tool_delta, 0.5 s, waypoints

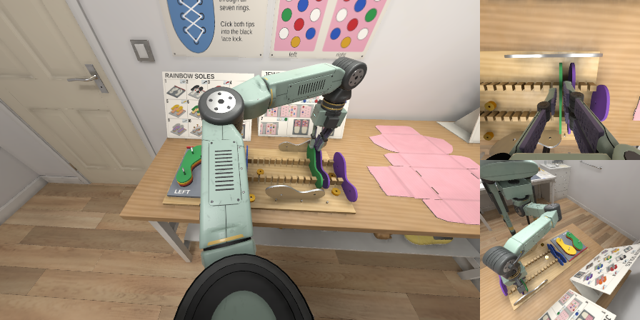R 287 387 474, 0 100 0, 100 0 -6, 12. Base. Head 3 45. Camera 496, 0 71 71, 100 0 0

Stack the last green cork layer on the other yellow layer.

R501500523 B500500500
